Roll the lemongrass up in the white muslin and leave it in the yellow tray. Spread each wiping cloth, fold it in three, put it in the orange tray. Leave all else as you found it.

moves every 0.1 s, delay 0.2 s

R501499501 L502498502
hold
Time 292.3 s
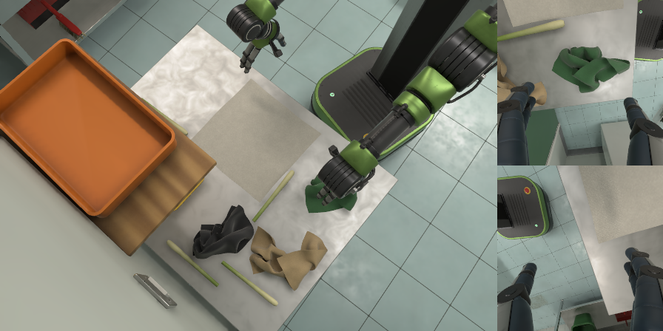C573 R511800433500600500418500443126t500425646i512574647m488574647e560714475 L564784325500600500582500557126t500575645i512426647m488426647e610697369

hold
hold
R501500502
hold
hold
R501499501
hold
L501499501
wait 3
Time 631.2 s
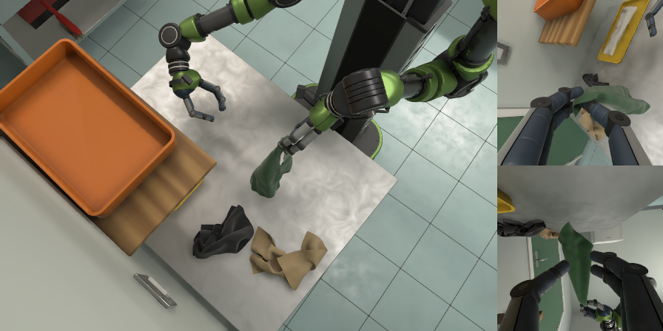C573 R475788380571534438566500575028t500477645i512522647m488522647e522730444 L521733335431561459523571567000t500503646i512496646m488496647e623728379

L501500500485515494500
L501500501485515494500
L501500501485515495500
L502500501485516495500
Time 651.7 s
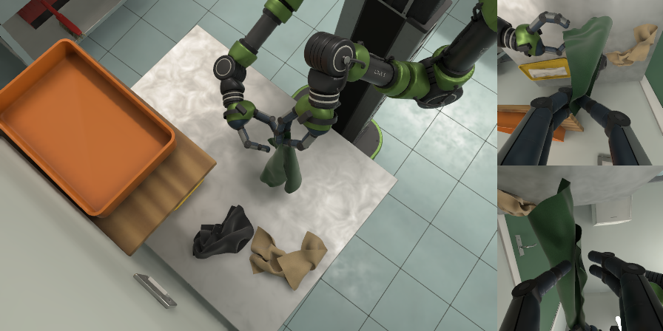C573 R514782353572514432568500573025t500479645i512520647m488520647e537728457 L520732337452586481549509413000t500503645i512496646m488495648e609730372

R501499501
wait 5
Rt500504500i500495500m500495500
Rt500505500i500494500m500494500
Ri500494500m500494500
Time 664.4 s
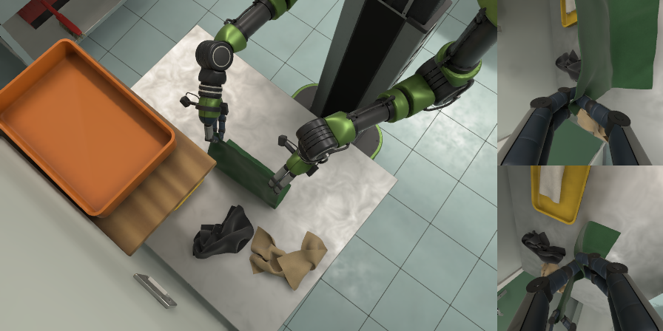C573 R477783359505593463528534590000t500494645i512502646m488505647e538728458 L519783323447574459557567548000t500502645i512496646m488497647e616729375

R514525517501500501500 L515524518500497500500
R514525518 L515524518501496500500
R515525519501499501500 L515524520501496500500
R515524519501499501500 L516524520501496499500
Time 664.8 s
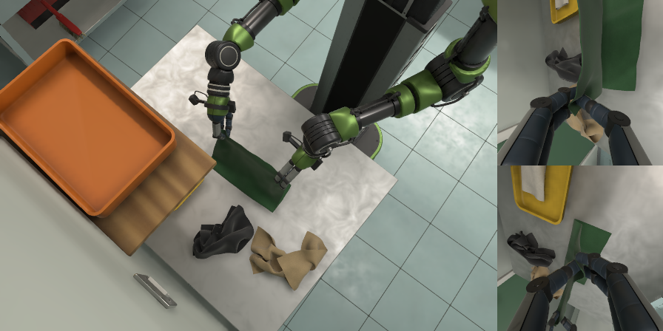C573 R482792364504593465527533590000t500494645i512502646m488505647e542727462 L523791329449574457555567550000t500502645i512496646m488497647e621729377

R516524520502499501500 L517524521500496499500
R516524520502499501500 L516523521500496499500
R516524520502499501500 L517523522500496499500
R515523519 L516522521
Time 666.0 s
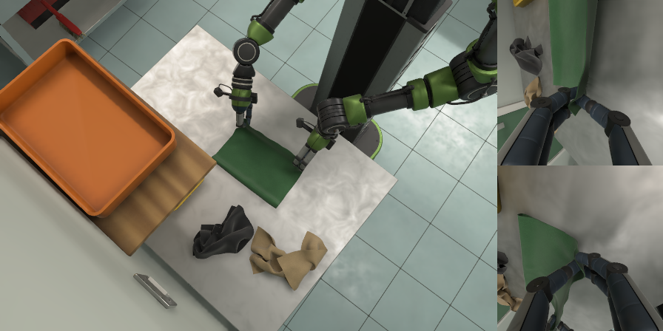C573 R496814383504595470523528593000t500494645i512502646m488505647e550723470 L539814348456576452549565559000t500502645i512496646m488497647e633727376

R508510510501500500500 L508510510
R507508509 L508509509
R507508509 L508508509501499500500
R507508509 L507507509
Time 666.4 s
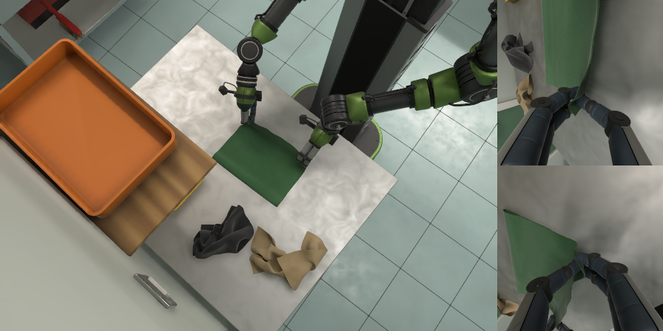C573 R499818386504596471522527594000t500494645i512502646m488505647e551723471 L542817352457576452548564559000t500502645i512496646m488497647e635726374

R506506507 L506506507
R504504505 L504504505
hold
hold
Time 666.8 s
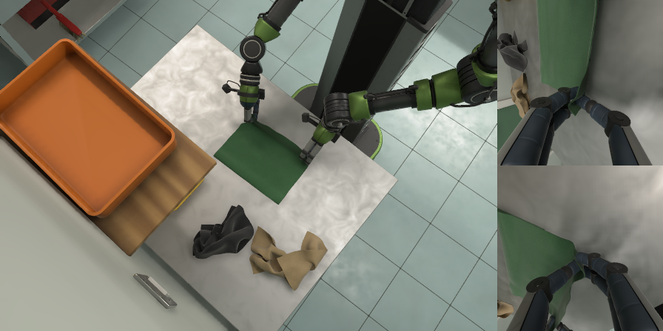C573 R501820389504596471522527594000t500494645i512502646m488505647e552722471 L544820354458577452548564560000t500502645i512496646m488497647e636726373

L500500501
hold
hold
hold
hold
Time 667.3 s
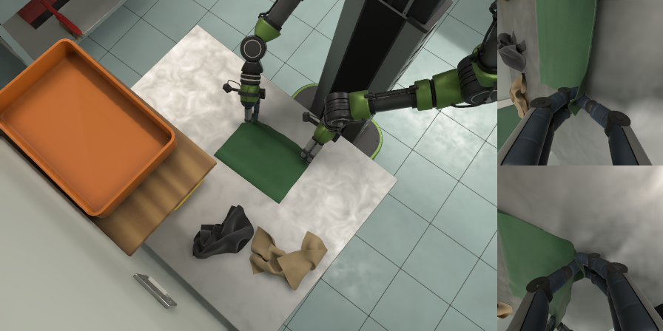C573 R501821389504596471522527594000t500494645i512502646m488505647e552722471 L544820355458577452548564560000t500502645i512496646m488497647e636726373

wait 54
R502500503t500523487i500483491m500482491 L501499501t500478486i500517490m500518489
R503500505t500508494i500497496m500495496 L502498501t500493494i500505496m500505495
R504499506t500490499i500512499m500511499 L502498501t500513499i500488499m500488499
R504499506t500483500i500515500m500513499 L502497501t500521501i500486500m500486499
R504499506t500480501i500521501m500519500 L502497502t500521502i500481501m500483500
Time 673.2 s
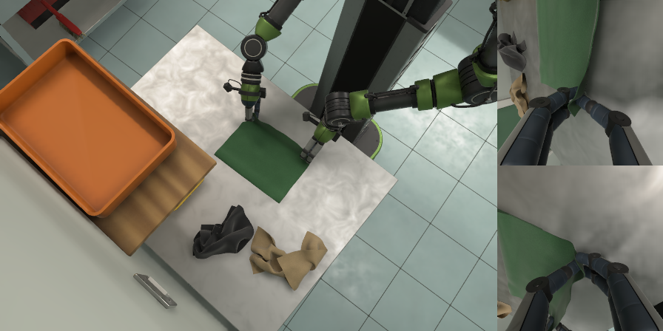C573 R502821390504596471522527594000t500493644i512504645m488507646e553722472 L544819355458577452548564560000t500504644i512494645m488494646e636726373

R504499507t500488501i500514501m500512501 Lt500514501i500488501m500487500
R504499507t500496501m500506501 L501498502t500505501i500494501m500493501
R504499507i500502501 L501498502t500501500
R504500507 L501497502
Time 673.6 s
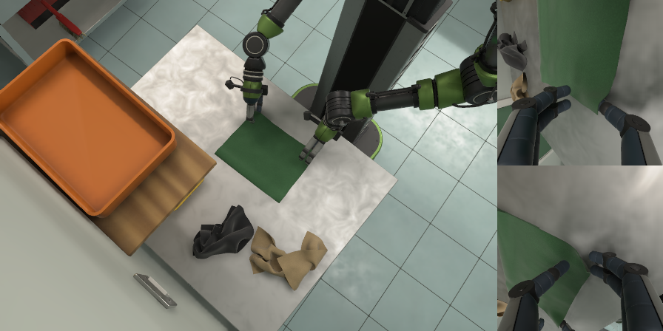C573 R503820392504596471522527594031t500475645i512523646m488523646e555721473 L545819356458577452548564560031t500525645i512477646m488478646e637726372

R504500507 L502497502
R504499507 Li500501500
R504498506 L503498502
R505496506500499500500 L504498504
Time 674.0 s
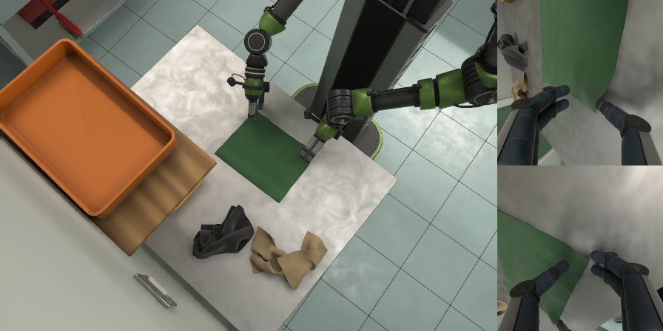C573 R505820395504596471522527594031t500476646i512523647m488523647e558720473 L545818356458577452548564560031t500524645i512477647m488477647e638725372

R505493505500497501500 L506497506
R505490503500493503500 L506495507
R504488500500489504500 L505493507501500499500
R502486497501485506500 L502489504505501496500
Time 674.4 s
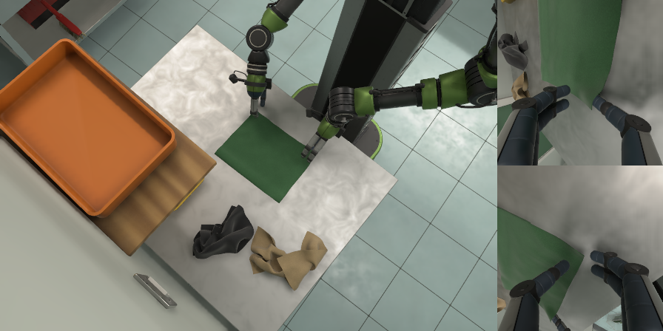C573 R506818396504596471519527594031t500476646i512523647m488523647e560718474 L547817358458577452548564560030t500524645i512477647m488477647e639725371

R501484495502483507500 L499486502508501493500
R500482492502482507500 L495483499510500491500
R499483491501482507500 L493483498509500492500
R499488493501488505500 L495488498506500495500
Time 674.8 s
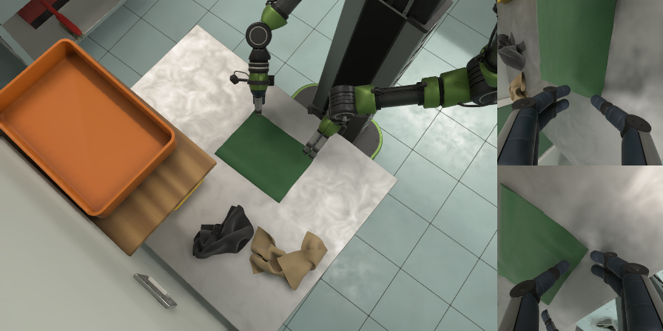C573 R507813395501596474498526596031t500476646i512523647m488523647e560718476 L547813359463583458552556564030t500524645i512477647m488477647e639725373

R499493496
R500497499500498500500
R500499500
hold
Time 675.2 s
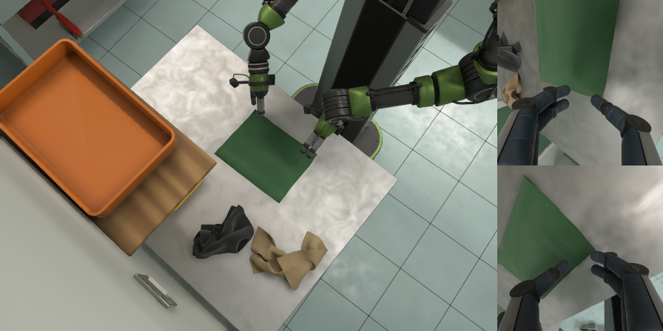C573 R506810393500597475487525596031t500476646i512523647m488523647e559718476 L546810359467587463555550567030t500524645i512477647m488477647e637725375

hold
R498499497501492502500t500492500i500508500m500508500 L498500499501500499500t500508500i500492500m500492500
R496497495501485505500 L496500498502500498500
R494496493502479506500 L495500496502499498500t500506500
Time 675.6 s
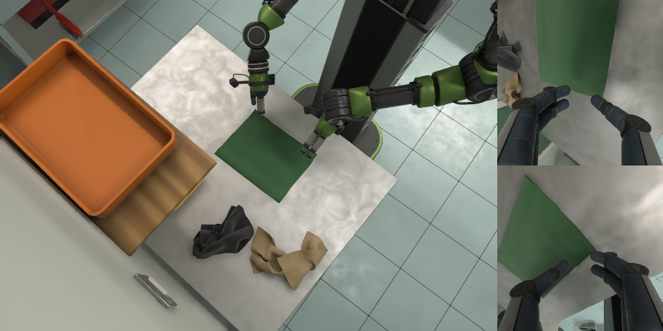C573 R506810393500597475485525596034t500474646i512525647m488524647e559719475 L546810359467587463555550567033t500526646i512476647m488475647e637726375

R493496492502478507500 L495500496502499498500
R493497492502477506500 L495500496502500498500
R494497492502477506500 L495499496503500498500
R495497493502477506500 L495499496503500498500
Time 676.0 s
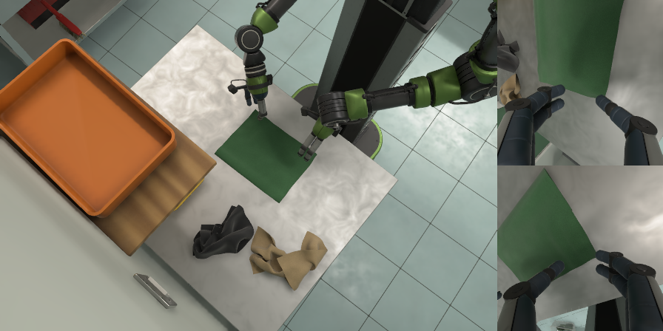C573 R504809390499597477459521589046t500468646i512531647m488531647e555721471 L544810357469588465555547569045t500532646i512469647m488469647e633726375

R495497493502477507500 L495499496502500498500
R495497493502477507500 L496500496502500498500
R495497493502477506500 L496500496502500498500
R495498493503478506500 L496500496502499498500
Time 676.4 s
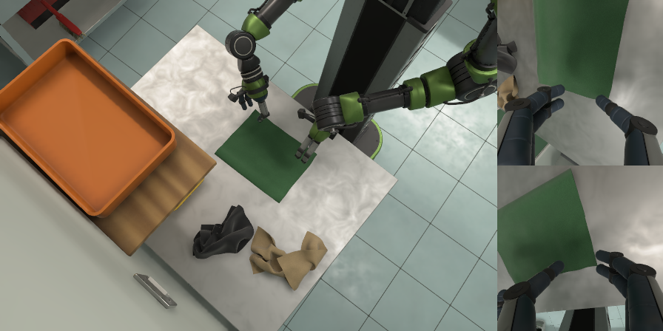C573 R502808388497598478435514574046t500468646i512531647m488531647e551724468 L543810356471590468557543570046t500532646i512469647m488469647e630727376

R495498494503478506500 L496500496502499498500
R496498494502477507500 L496500496503500498500
R496499494502477507500 L495499496503500498500
R497499495502477506500 L495499496503500498500
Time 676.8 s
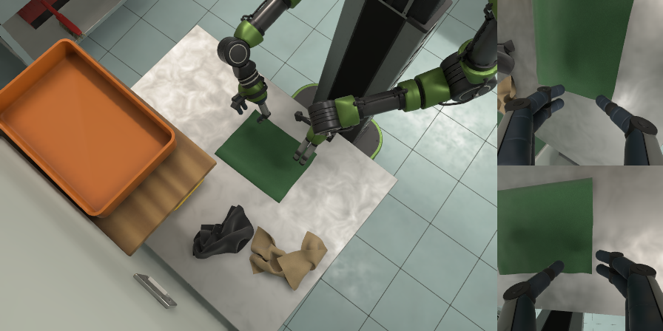C573 R500807386495598480416507554046t500468646i512531647m488531647e545726465 L541810354474592470557540572046t500532646i512469647m488469647e627728376

R497499495503477506500 L496499497502500498500
R497499495503477506500 L496500497502500498500
R497499494503477506500 L496499496502500498500
R497500495503477505500 L495499496502500498500
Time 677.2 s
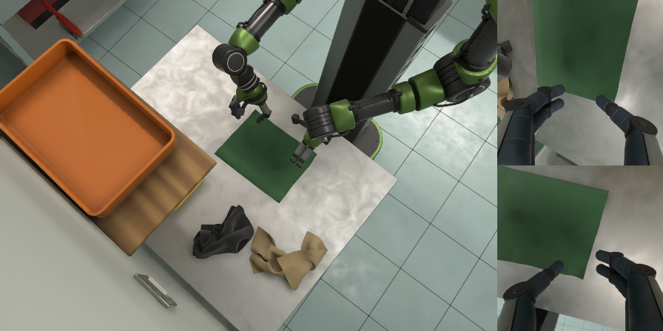C573 R499807384493598481404498529046t500468646i512531647m488531647e541727461 L540810353476593473558536573046t500532646i512469647m488469647e624729376

R498500495503478505500 L496500496502500497500
R498501495503478505500 L496500496502500498500
R498500495503477505500 L496499496503499498500
R499501495503477505500 L496499497503499498500
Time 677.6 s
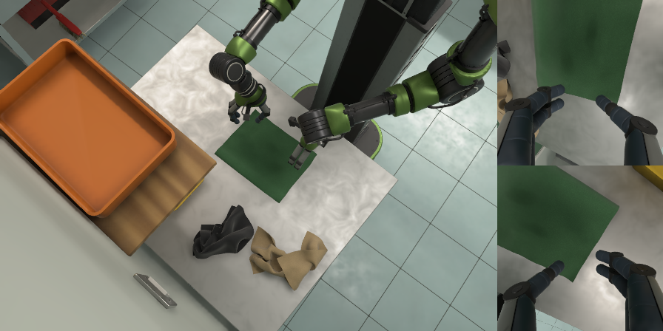C573 R498807382491598482400492502046t500468646i512531647m488531647e536728458 L538810352479595475559533574046t500532646i512469647m488469647e620729375

R499501495503477505500 L496499497503500498500
R500501495503477505500 L495500496502500498500
R499501494503477505500 L496500496502500498500
R500502495504477505500 L496500496502500498500
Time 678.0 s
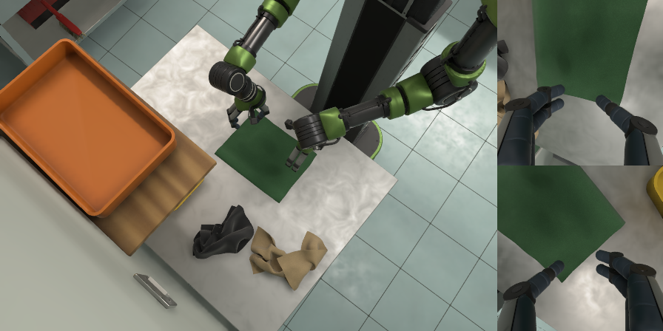C573 R497807380490598483404486474046t500468646i512531647m488531647e532729454 L536810350481596479560528575046t500532646i512469647m488469647e616729374

R500502495503477506500 L496499497502500498500
R501502495503477506500 L496499497502500498500
R501502496503477505500 L496499497502500498500
R501502495503477505500 L496499496503500498500
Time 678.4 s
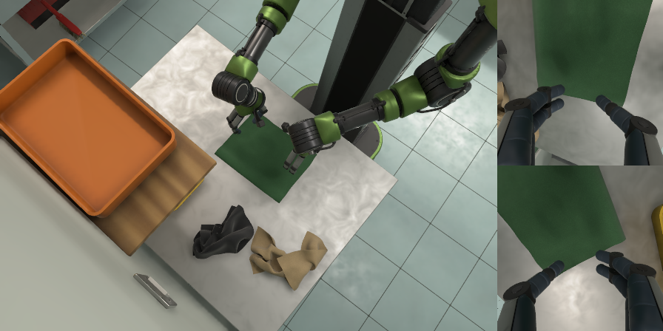C573 R497808378488598484417482448046t500468646i512531647m488531647e529729451 L535810349483597481560525576046t500532646i512469647m488469647e612730373

R501503496503478505500 L496499496503500498500
R502503497503482504500 L497500497
R501502497502487503500 L498500498501499499500
R501501499501492502500
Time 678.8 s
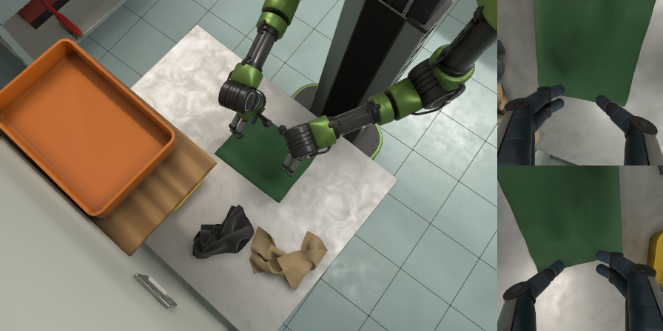C573 R497810376487598484434480428046t500468646i512531647m488531647e528730448 L533810348486598484561521577046t500532646i512469647m488469647e609730372

hold
hold
hold
hold
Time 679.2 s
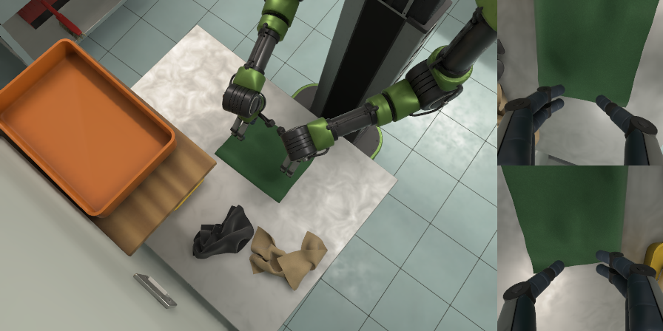C573 R497810376486598484440479423046t500468646i512531647m488531647e527730448 L533810347486598484560521577046t500532646i512469647m488469647e608730372

R501504500501501499500t500503499i500498499m500498499 L499504501501501499500t500497499i500502499m500502499
R500510499503501497500t500507498i500495499m500495499 L498510500503501497500t500494499i500505499m500505499
R500518499505502495500t500502500i500498500m500498500 L497518500506501495500t500498500i500502500m500502500
R500523498507502493500t500499500i500500501m500500501 L497523499507502493500t500501500i500499500m500500501
R500521499506501494500t500497501 L498522500506502494500t500503501
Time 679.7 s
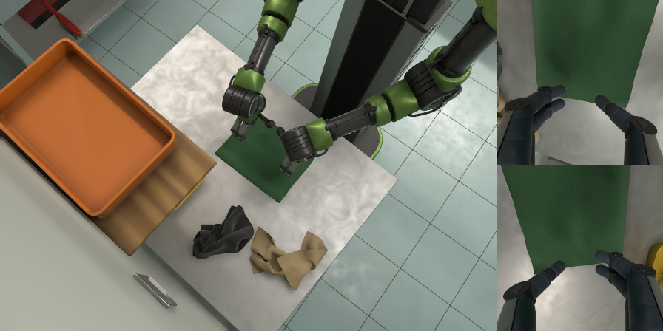C573 R497812376488598486439482423040t500472645i512528646m488528646e526730444 L533812347488598487561518577039t500528645i512472646m488472646e604730370

R500516499505500496500i500501500m500501500 L499517500504501496500m500499500
R501513501503500498500 L500513501503500498500
R501511501502500498500 L501510501502500498500
R501509501502500498500 L502508501502500498500
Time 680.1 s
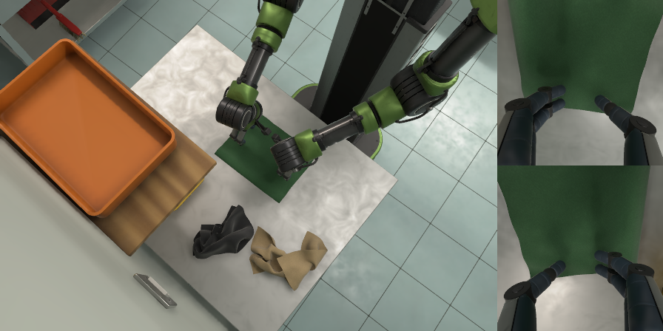C573 R497819375495600494437492423043t500469646i512529647m488529647e523729438 L532819347495600493563509577043t500531646i512470646m488471647e597729367

R500506501502500498500 L501506500502500498500
hold
L500502500
hold
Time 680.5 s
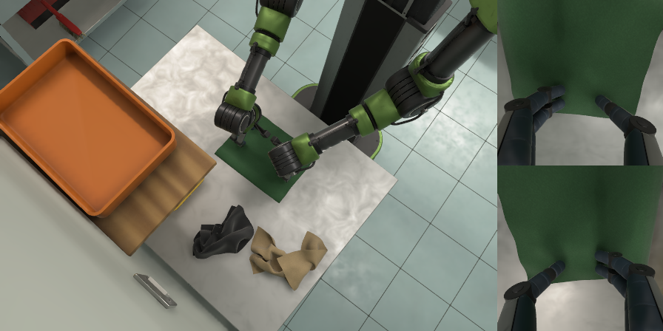C573 R497822376497600496437495423043t500470645i512530647m488529647e521729435 L532822347497600496563505577043t500531646i512470646m488471647e594728366

Lt500499500
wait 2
R500501499t500505500i500495500m500495500 L499501499t500495500i500504500m500505500
R499501498 L498501498
R498501498t500505500i500495500m500495500 L498501497i500504500m500505500
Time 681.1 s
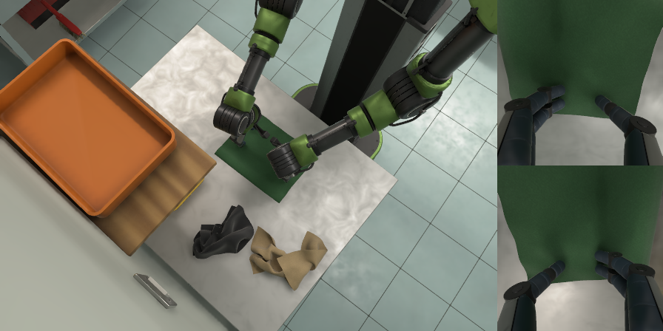C573 R497822376497600496437496423043t500469645i512529647m488529646e521729434 L532822347498600497564504577043t500531645i512470646m488470647e593728366

R498501498t500505500i500495500m500495500 L498501497t500495500i500504500m500505500
R498501498t500505500i500495500m500495500 L498501497t500495500i500504500m500505500
R498501497t500505500i500495500m500495500 L498501497t500495500i500504500m500505500
R498501497t500504500i500495500m500495500 L498501497t500495500i500504500m500505500
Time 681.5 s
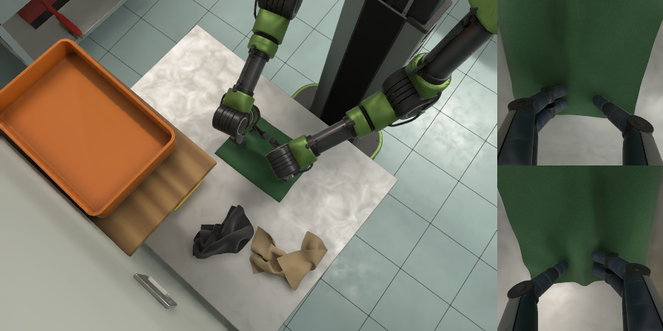C573 R496822375497600496437496423031t500476645i512523647m488523646e520729433 L531822346498600497564504577033t500526645i512475646m488477647e592728365

R498501497t500504500i500495500m500496500 L498501497t500495500i500504500m500505500
R498501498t500504500i500495500m500496500 L498501497t500495500i500504500m500505500
R498501498t500504500i500495500m500496500 L498501497t500495500i500504500m500505500
R499501498t500504500i500495500m500496500 L499501497t500495500i500504500m500505500
